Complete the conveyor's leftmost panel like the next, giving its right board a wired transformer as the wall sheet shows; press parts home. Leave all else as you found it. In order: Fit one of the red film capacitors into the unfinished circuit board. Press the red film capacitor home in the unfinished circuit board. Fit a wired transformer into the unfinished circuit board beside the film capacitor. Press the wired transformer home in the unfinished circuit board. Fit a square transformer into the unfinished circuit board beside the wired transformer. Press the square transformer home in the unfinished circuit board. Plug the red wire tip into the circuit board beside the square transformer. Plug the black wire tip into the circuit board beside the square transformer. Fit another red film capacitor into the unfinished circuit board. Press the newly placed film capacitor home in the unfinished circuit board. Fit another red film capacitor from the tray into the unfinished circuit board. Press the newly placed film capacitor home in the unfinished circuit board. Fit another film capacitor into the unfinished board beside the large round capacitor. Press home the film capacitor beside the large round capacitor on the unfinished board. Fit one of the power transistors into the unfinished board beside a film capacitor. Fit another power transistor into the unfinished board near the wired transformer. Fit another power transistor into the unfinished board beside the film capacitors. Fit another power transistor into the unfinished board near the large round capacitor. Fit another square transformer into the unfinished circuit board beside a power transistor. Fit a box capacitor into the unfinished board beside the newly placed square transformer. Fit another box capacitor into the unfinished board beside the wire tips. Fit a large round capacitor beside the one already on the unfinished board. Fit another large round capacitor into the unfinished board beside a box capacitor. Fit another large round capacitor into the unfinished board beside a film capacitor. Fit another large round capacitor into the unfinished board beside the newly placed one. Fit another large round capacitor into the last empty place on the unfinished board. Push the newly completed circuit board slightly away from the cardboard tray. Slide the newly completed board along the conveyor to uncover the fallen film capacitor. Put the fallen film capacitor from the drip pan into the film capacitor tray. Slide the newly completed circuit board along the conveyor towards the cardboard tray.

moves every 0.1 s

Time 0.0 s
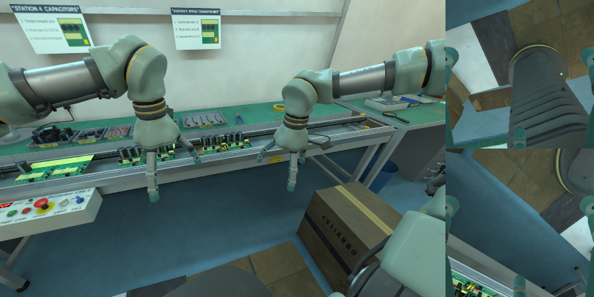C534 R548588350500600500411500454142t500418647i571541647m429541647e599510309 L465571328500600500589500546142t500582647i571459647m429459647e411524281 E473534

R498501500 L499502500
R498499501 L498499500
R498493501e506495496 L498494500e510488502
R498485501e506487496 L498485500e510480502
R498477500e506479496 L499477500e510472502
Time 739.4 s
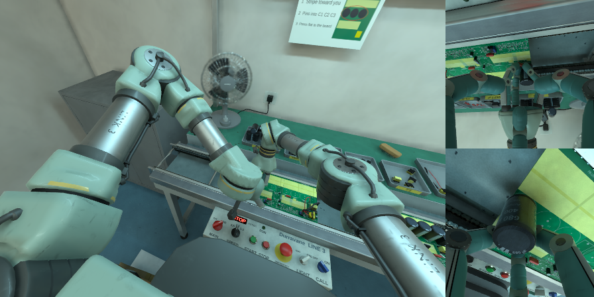C543 R543646351493597478596500472005t500481644i505501645m493502646e574572296 L528621329527585546404527508037t500526633i523487633m477487633e474532334 E522542

R503501489i490496494m511494493
R504499489499499500500
R504497488499498500500
R503497488t499503499i492498496m510496494
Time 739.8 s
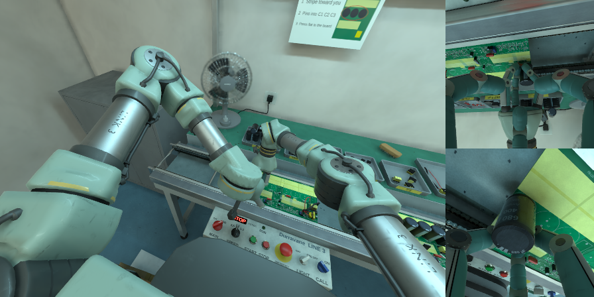C543 R543646352493597477596500473005t500481644i505500644m493501646e572572296 L528622329527585546404527508037t500526633i523487633m477487633e474532334 E522542

hold
R503501488
R503502488t499503499m512496493
Rt499503499
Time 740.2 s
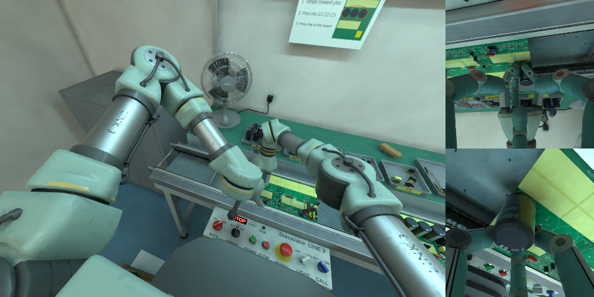C543 R543646351493597477597500474005t500481644i505501644m493502646e573572296 L528622329527585546404527508037t500526633i523487633m477487633e474532334 E522542

Rt499503499i491497495m513496492
Rt500504499m511496493
R503501487
Rm512496493
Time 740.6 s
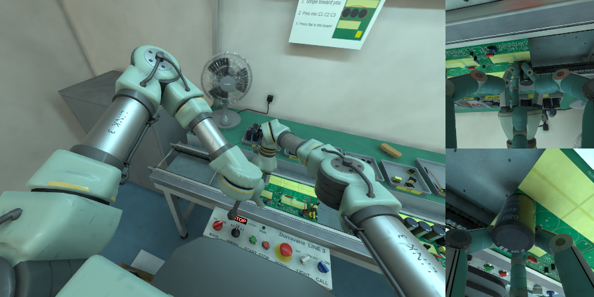C543 R543646351493597477597500474005t500481644i505501645m493502646e573572296 L528622329527585546404527508037t500526633i523487633m477487633e475532334 E522542

R503500488
Ri490497495m512495493
hold
Ri490497494
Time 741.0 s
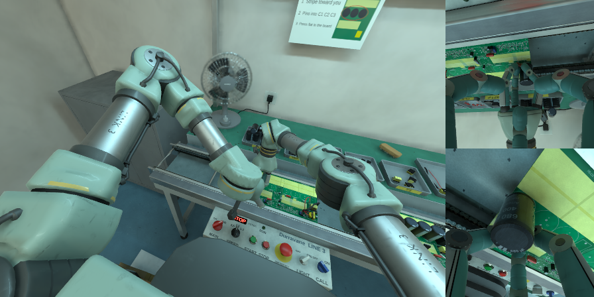C543 R543646351493597477597500474005t500481645i505501645m493502646e573572296 L528622329527585546404527508037t500526633i523487633m477487633e474532334 E522542

Rt500504498
hold
R502500488
hold
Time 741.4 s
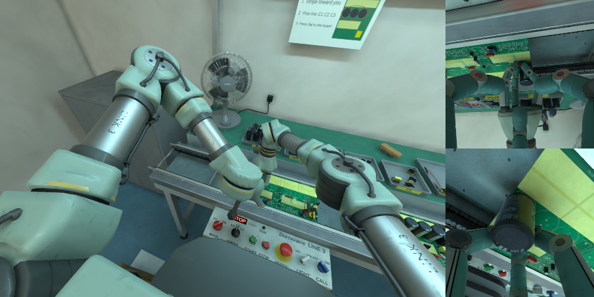C543 R543646351493597477597500474005t500481644i505501644m493502646e573572296 L528622329527585546404527508037t500526633i523487633m477487633e474532334 E522542

R502500488
hold
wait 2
R504501488e464499502
R505500488
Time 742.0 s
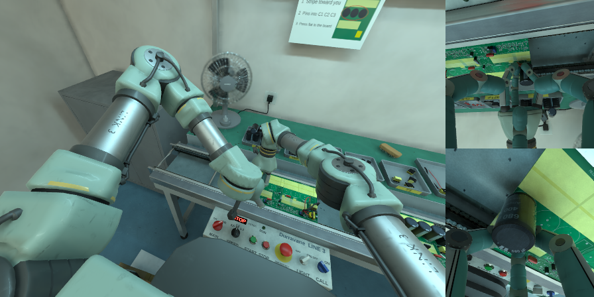C543 R543646351493597476597500474005t500481644i505501644m492502646e573572296 L528621329527585546404527508037t500526633i523487633m477487633e474532334 E522542

R506500488501500500500
R506500487
R509501486
R510501488
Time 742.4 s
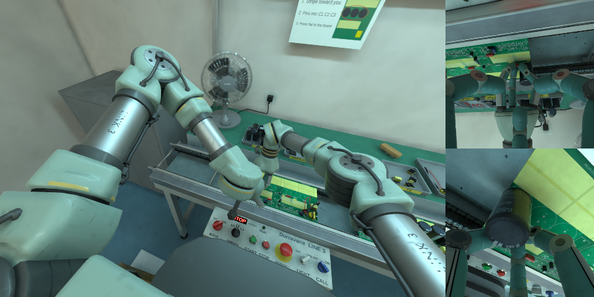C543 R545646350493597478596501474005t500481644i504501644m492502646e578570295 L528621329527585546404527508037t500526633i523487633m477487633e474532334 E522542

R511501488
R511501489
R512501489
R513501490
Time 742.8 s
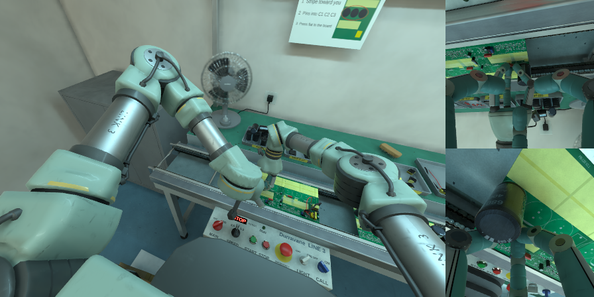C543 R548646349493597477597501474005t500481644i504501644m492502646e582569295 L528621329527585546404527508037t500526633i523487633m477487633e475532334 E522542

R513501491
R513502491
R513502492
R513502492
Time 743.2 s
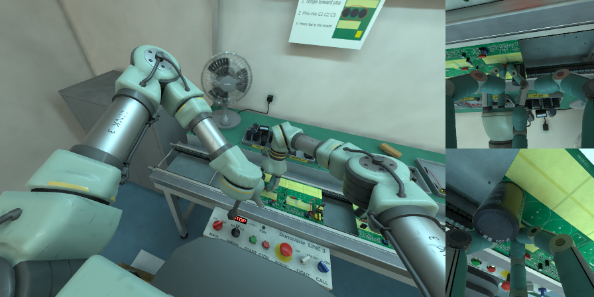C543 R551646348493597477597501474005t500481644i504501644m492502646e586569294 L528621329527585546404527508037t500526633i523487633m477487633e474532334 E522542

R510502493
hold
hold
hold
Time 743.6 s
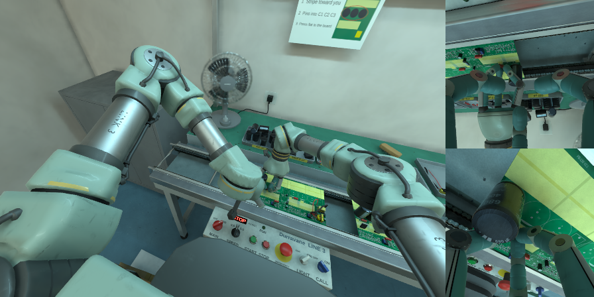C543 R554646347493597477597501474005t500481644i504500644m492502646e588569294 L528621330527585546404527508037t500526633i523487633m477487633e474532334 E522542

R502502494501501500500
R502501492
R501501491
R501501490t500503499i493498496m511497494
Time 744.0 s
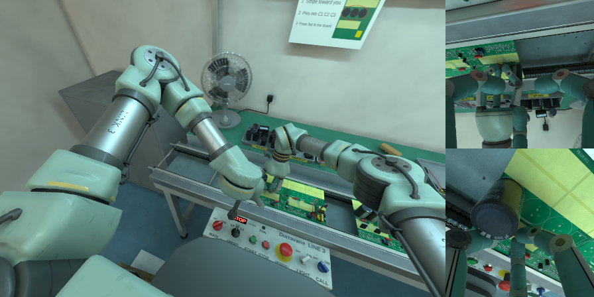C543 R553646346493597479596501474005t500481644i505501644m492502646e590568293 L528621329527585546404527508037t500526633i523487633m477487633e474532334 E522542

R503501490t500501500i494499497m509498495
R508501490
R511501490t500502500m509497495
R513502491
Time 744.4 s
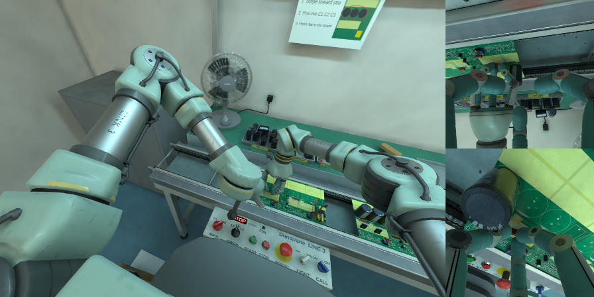C543 R556646344493597479596501474005t500481645i505501644m493502646e594568292 L528621329527585546404527508037t500526633i523487633m477487633e474532334 E522542

R513502492
R513501493
R512501495
R512502498
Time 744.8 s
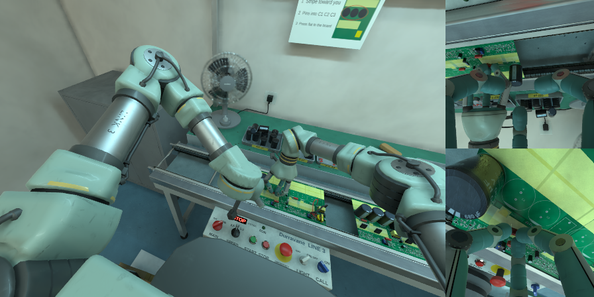C543 R560646343493597478596501474005t500481645i505501644m493502646e597568290 L528621329527585546404527508037t500526633i523487633m477487633e474532334 E522542

R512502501
R510502503
R508502505
R507502505t500502499
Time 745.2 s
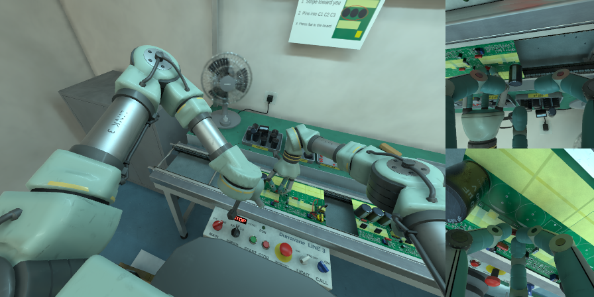C543 R563646346493597478596501473004t500482645i505500644m493502646e596568291 L528621330527585546404527508037t500526633i523487633m477487633e474532334 E522542

hold
R502501499t500502499i493498497m509497496
Rt500499502i500503502m502501501
Rt500500502i498502502m503501501
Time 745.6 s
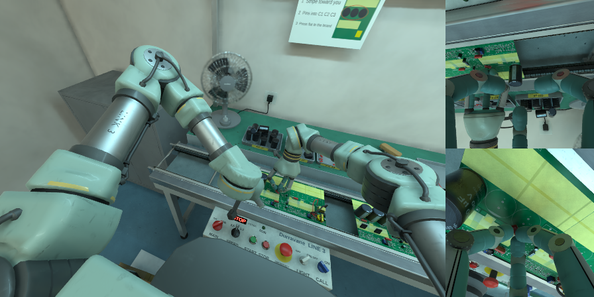C543 R563646347493597478596501474004t500483645i506501646m493502647e594568291 L528621329527585546404527508037t500526633i523487633m477487633e474532334 E522542

hold
Rt500503501
Rt500504501 L501500497
Rt500504501
R503496494t500499500i509507500m493506499
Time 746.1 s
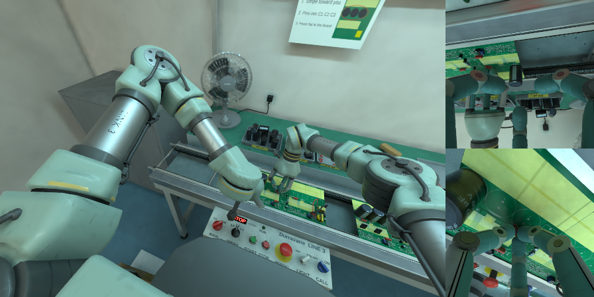C543 R563646347493597478596501474003t500486647i506502647m493503648e594568291 L528621329527585546404527508037t500526633i523487633m477487633e475532334 E522542

R510482491t500489500i516511500m485510499
R520470488t500483500i520513500m481512499
R533468484t500486500
R542473480
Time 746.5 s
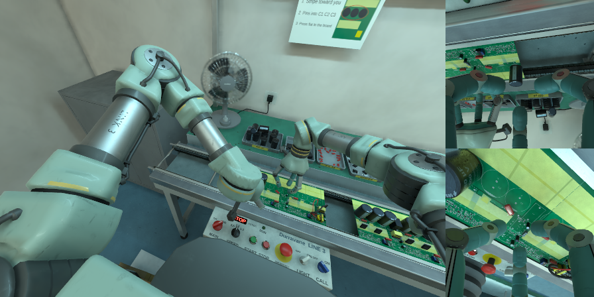C543 R569637344493597479596501474038t500472647i523513647m477513647e603561289 L528621329527585546404527508037t500526633i523487633m477487633e475532334 E522542

R547477477500500500500
R547478477 L502501500
R547478477
R547478477
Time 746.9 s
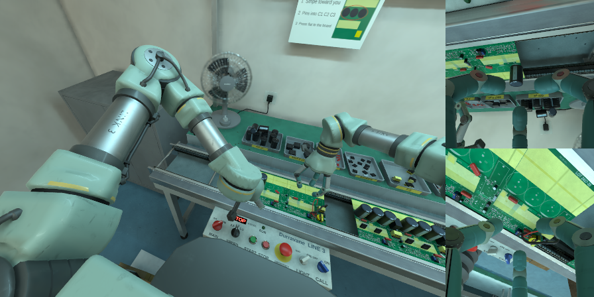C543 R584629337493598479596501474045t500469647i526515647m474515647e617554280 L527621329527585546404527508037t500526633i523487633m477487633e474532334 E522542

R547478478
R547478478
R547479478
R545480479
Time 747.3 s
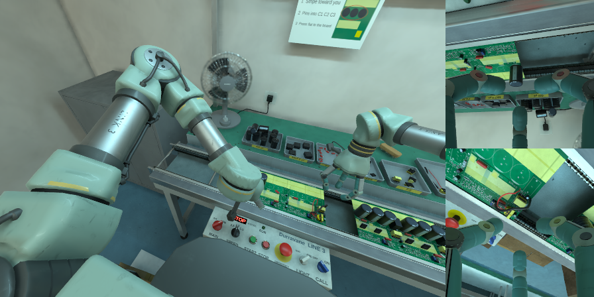C543 R603620329493598479596501474045t500469647i526515647m473515647e628548270 L527621329527585546404527508037t500526633i523487633m477487633e474532334 E522542

R537483482
R526488487
R514494493
hold
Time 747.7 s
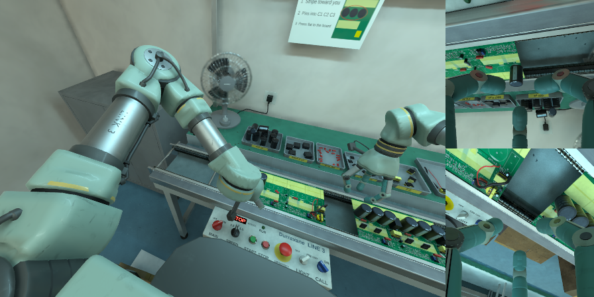C543 R614614324493598479596501474045t500469647i526515647m473515647e633544264 L527621329527585546404527508037t500526633i523487633m477487633e474532334 E522542

hold
hold
hold
hold
hold
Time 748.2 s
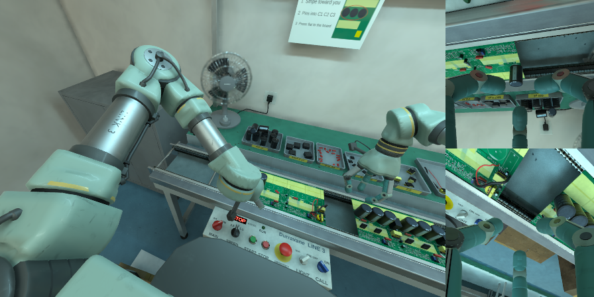C543 R614614324493597479596501474045t500469647i526515647m473515647e633544264 L527621329527585546404527508037t500526633i523487633m477487633e474532334 E522542

R502502500
R502502501
hold
hold
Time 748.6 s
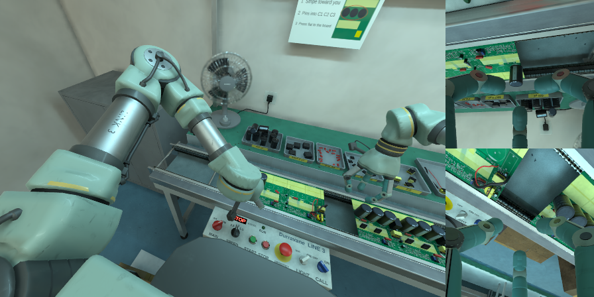C543 R614615324493597479596501474045t500469647i526515647m473515647e633544264 L527621329527585546404527508037t500526633i523487633m477487633e474532334 E522542

hold
L508502503494490497500t500496500i495502500m504502500
L515504506488480494500
L520505509484473492500t500496500i495503500m504502500
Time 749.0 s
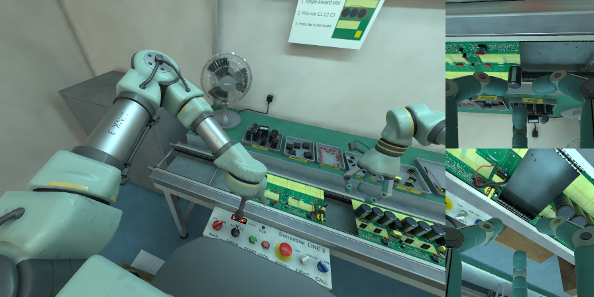C543 R614615324493597479596501474045t500469647i526515647m473515647e633544265 L530622330524588542405531490030t500523633i519489633m480488633e474534335 E522542

L520506509484472492500t500496500i496503500m504502500
L520505509484471493500i497502500m504502500
L520505509485470494500t500496500m504502500
L520505508486470495500t500500499i498501499m501501499
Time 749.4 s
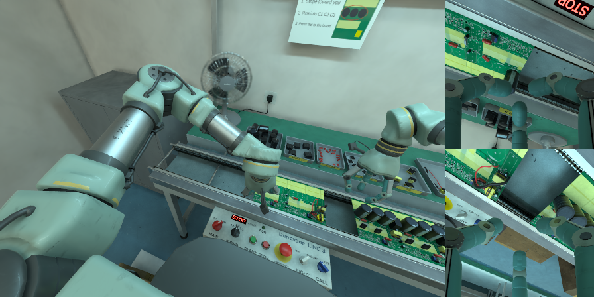C543 R614615324493597479596501474045t500469647i526515647m473515647e633544264 L537624333518593532420533450021t500519633i516491633m484491633e474541336 E522542

L520505508486470496500t500498498i495503498m504502498
L521505508486470497500t500500499i499501499m501501499
L520506508487470497500t500497499i496502498m504502498
L520506508488469498500t500499501i502499501m499500501
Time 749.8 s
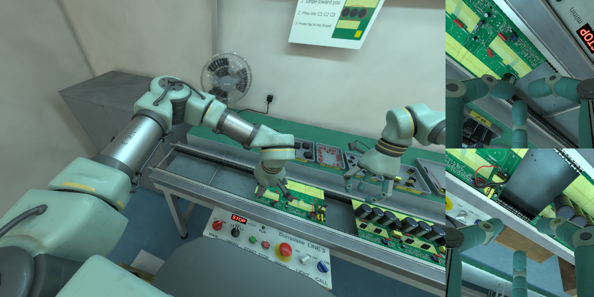C543 R614615324493597479596501474045t500469647i526515647m473515647e633544264 L544626336512597521447524418016t500518632i513493631m486492631e479547336 E522542

L520506508488469499500t500499500i499501500m502501500
L520506509488469500500t500500501i502499502m498499502
L520505508489469501500i502499501
L520506508490468502500e495517502
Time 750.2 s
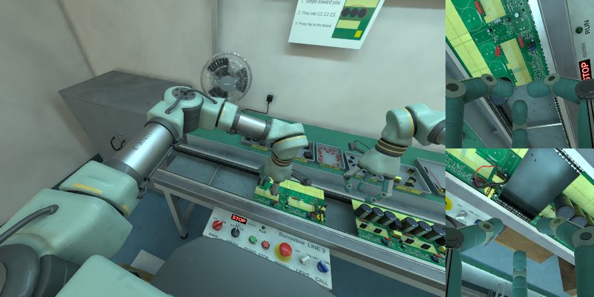C543 R614615324493597479596501474045t500469647i526515647m473515647e633544264 L550627339506599509485510402018t500518633i514492633m485492632e485552335 E522542

L521507508491469503500i501499500e497517501
L522515509492473503500
L523523510494479503500
L521527509497487502500
